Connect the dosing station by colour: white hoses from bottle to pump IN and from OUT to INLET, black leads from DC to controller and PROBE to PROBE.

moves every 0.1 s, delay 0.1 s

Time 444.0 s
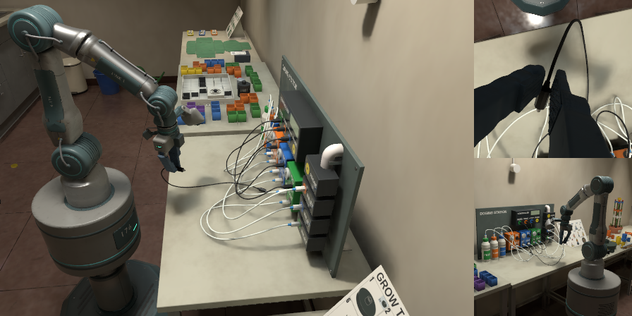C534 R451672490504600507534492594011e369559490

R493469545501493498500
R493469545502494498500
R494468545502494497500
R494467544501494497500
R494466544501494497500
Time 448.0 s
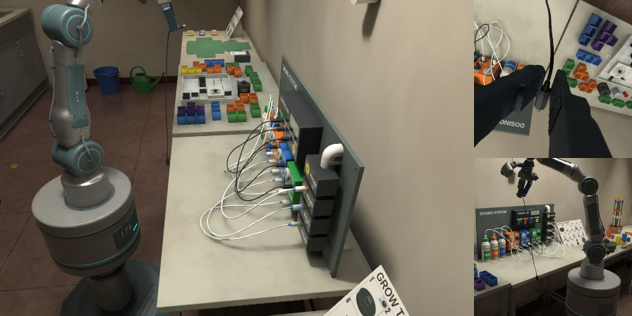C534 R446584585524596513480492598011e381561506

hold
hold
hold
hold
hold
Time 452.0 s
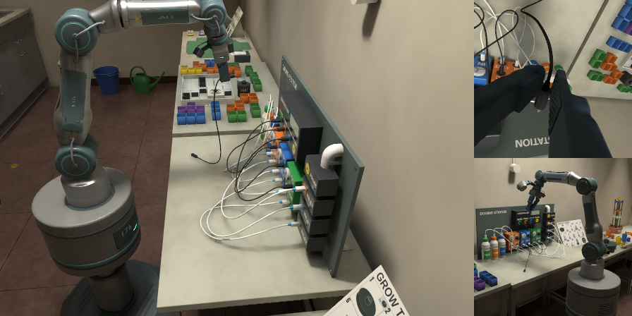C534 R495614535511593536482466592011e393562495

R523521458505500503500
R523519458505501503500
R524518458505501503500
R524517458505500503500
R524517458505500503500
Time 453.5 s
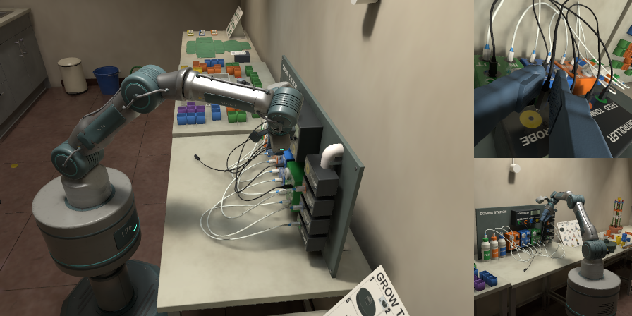C534 R533647477498581559489442580011e443593467

R501501501
hold
hold
hold
hold
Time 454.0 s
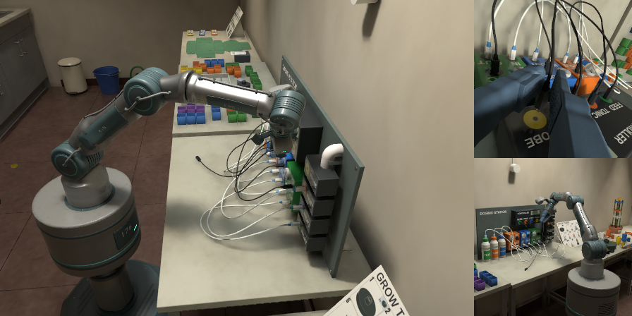C534 R533648477498581558489442581011e443594467

R499498501
hold
hold
R499499500501500500500
hold
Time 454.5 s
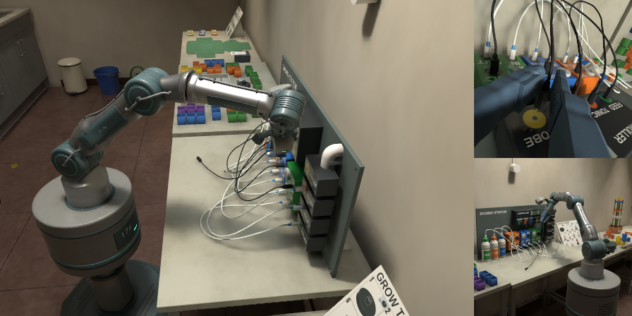C534 R533647477498581559489442581011e443594467

hold
R501499501
R503500502
R504501502
R504500501
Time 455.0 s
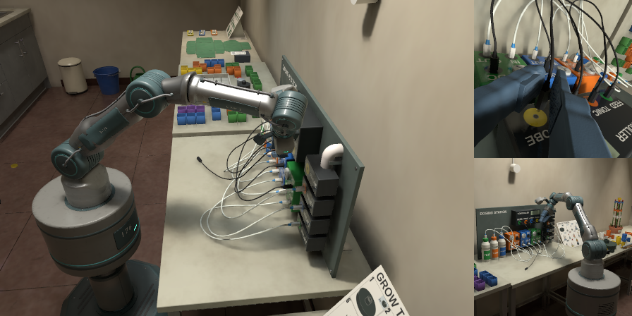C534 R535648477498581559489441580011e445596467

R504499501
R503498501500500499500
R502499501
R503499500
R503499500
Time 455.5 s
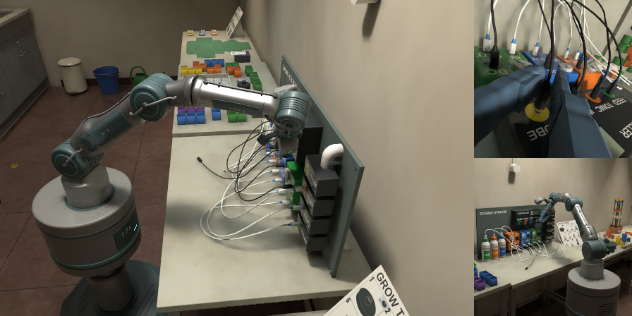C534 R537648477499581559489441580011e447598467

R503499501
hold
R502499500
hold
hold
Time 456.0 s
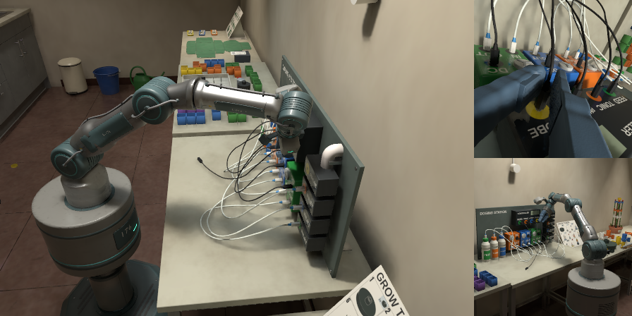C534 R538648478498581559489441580011e448600467

R504499501
R506499501
R508499501
R509499501
R507499501
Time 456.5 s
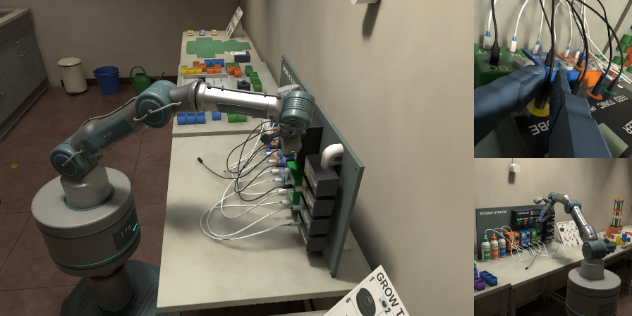C534 R539648478497581559489441580011e450603466

hold
R502500501
R499500500
R498500500
hold
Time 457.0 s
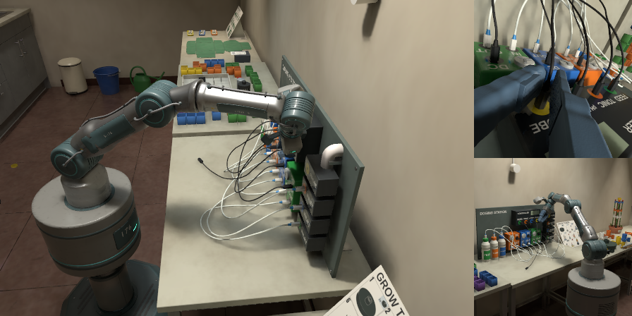C534 R539648478498580559489441580011e450602466

hold
R498500500499500500510
R498500500499500500507
hold
hold
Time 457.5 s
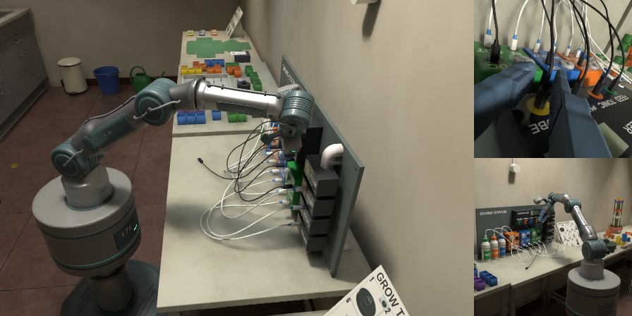C534 R539648478498581559489442580021e449601467

R498499500
R498497499
R497494498
R496487493
R494482491500499500516
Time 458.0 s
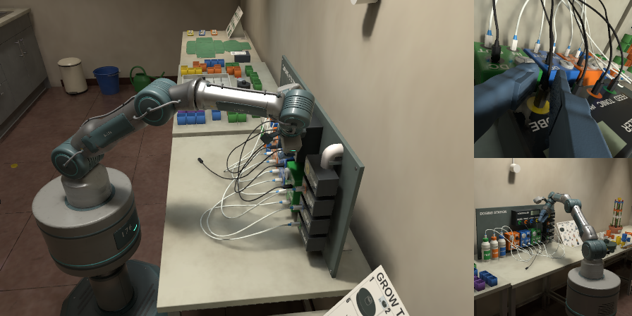C534 R539646477498581559489442580018e449601467

R485485497499496499500
R475491507498492498500
R465495518496487497500
R461501524495484497500
R461504527495483497500
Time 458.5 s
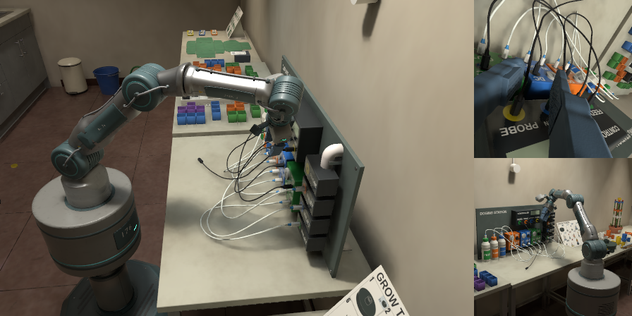C534 R527641480493584555475446580034e442591469

R463506526495483497500
R465508526496482497500
R466509525496482497500
R468510525496482497500
R469511525496482497500
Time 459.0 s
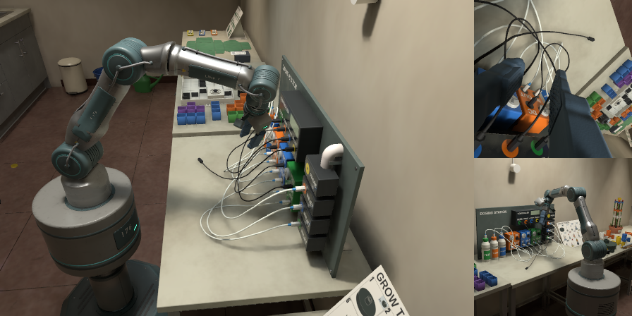C534 R509646495482589543446455571034e428578481

R471513525496483497500
R473514525496483497500
R475515525497482498500
R476516524497482498500
R478517523497482498500
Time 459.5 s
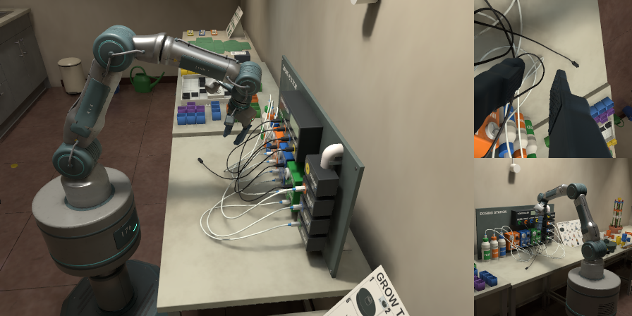C534 R495655510474592529423462551034e419572490

R478517523498482498500
R480518523498482498500
R481518522498482498500
R482519522498482498500
R483519522498483498500
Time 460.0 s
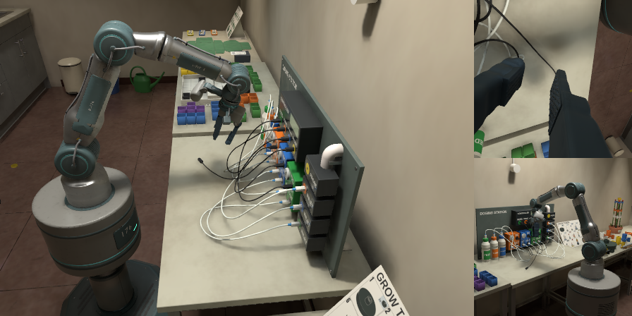C534 R485665523470594514408468523034e416570497

R484519522498483499500
R485520521498482499500
R486520521499482499500
R486520520499482499500
R487519520499482499500
